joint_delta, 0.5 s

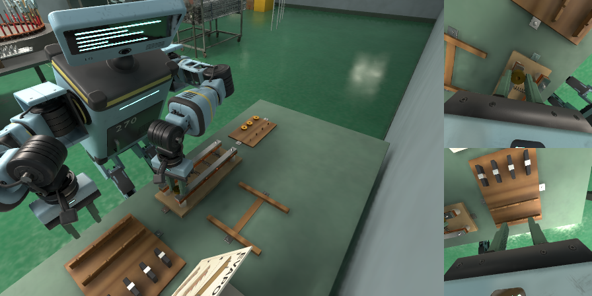R joints 125 72 -73 114 100 -108 45, 433 -375 185, 0 0 -100, 0 -100 0, 42. L joints 130 -8 -95 76 100 -86 7, 463 -125 102, 0 0 -100, -97 -25 0, 28. Torso joints 354. Base. Camera 881 -410 674, -48 59 -65, 79 62 -2

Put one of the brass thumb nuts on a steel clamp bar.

L492515494520491507505495 B500500500
